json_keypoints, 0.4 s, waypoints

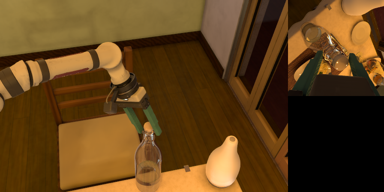R 236 -416 1061, -17 -41 -90, -34 -83 44, 52. Camera -256 -463 1724, 68 8 -73, 12 -99 0
{"arm": {"points": [255.6, -367.2, 1168.6, 247.7, -386.6, 1045.2, 223.5, -446.3, 1077.0]}}

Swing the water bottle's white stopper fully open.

{"arm": {"points": [255.4, -368.0, 1173.1, 249.2, -382.9, 1047.5, 222.0, -450.0, 1082.6]}}
